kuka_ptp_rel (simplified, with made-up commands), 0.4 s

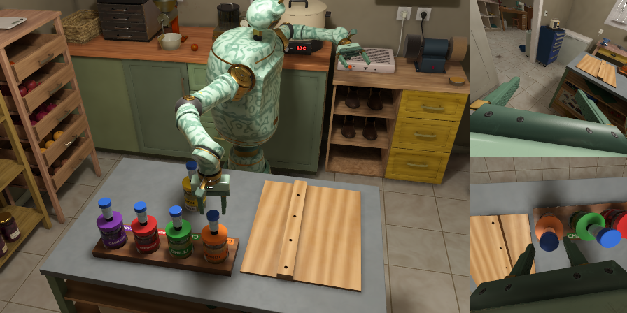R joints 61 105 -59 57 135 -111 -120, 210 -777 228, 0 -1 -100, -93 -36 0, 56. L joints -44 73 52 114 -57 54 -77, 433 375 266, 61 -72 -34, -76 -65 1, 110. Torso joints 340. Base. Camera 689 -1646 1125, -34 74 -58, 92 39 -3

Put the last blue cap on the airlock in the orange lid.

R: PTP_REL {A1 -5.01, A2 -0.37, A3 14.28, A4 5.95, A5 3.11, A6 -11.55, A7 14.40}
L: PTP_REL {A1 -0.02, A2 0.01, A3 0.02, A4 0.06, A5 -0.03, A6 -0.05, A7 0.08}
